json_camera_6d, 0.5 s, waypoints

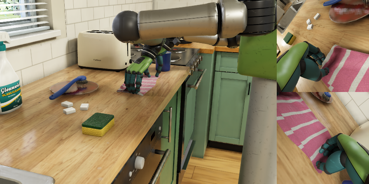R 69 -84 1416, -1 95 32, -99 3 -12, 23, tips 15 28 125, 21 66 125, 4 66 125, -12 66 121, -28 68 110. L -16 -11 1191, -1 95 32, 75 -20 63, 15, tips 15 -32 124, 21 -62 125, 4 -62 125, -12 -60 122, -28 -62 109. Camera 391, 1 -95 -32
{"right": {"position": [0.069, -0.084, 1.416], "rotation": [0.124, 0.318, -0.940, -0.992, 0.029, -0.121], "gripper": 0.023, "thumb": [0.015, 0.028, 0.125], "index": [0.021, 0.066, 0.125], "middle": [0.004, 0.066, 0.125], "ring": [-0.012, 0.066, 0.121], "little": [-0.028, 0.068, 0.110]}, "left": {"position": [-0.016, -0.011, 1.191], "rotation": [-0.663, -0.241, 0.709, 0.749, -0.204, 0.630], "gripper": 0.015, "thumb": [0.015, -0.032, 0.124], "index": [0.021, -0.062, 0.125], "middle": [0.004, -0.062, 0.125], "ring": [-0.012, -0.060, 0.122], "little": [-0.028, -0.062, 0.109]}}

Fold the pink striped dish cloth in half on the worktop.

{"right": {"position": [0.070, -0.083, 1.417], "rotation": [0.124, 0.318, -0.940, -0.992, 0.027, -0.121], "gripper": 0.023, "thumb": [0.016, 0.027, 0.125], "index": [0.021, 0.065, 0.125], "middle": [0.004, 0.066, 0.125], "ring": [-0.012, 0.066, 0.121], "little": [-0.028, 0.068, 0.110]}, "left": {"position": [-0.026, -0.010, 1.183], "rotation": [-0.662, -0.241, 0.709, 0.749, -0.204, 0.630], "gripper": 0.023, "thumb": [0.015, -0.028, 0.124], "index": [0.021, -0.066, 0.125], "middle": [0.004, -0.066, 0.125], "ring": [-0.012, -0.066, 0.122], "little": [-0.028, -0.068, 0.109]}}
